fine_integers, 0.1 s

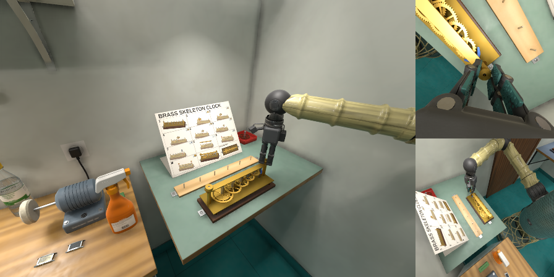R 611 -404 972, 0 1 -100, 76 -65 0, 24. Base. Camera 139 -25 1350, 86 -24 -46, -27 -96 0
61122,-40449,97171,-28464,-13195,-107,2357,0,0,0

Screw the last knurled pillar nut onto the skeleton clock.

61006,-40568,97130,-30722,-6458,73,1535,2,0,6
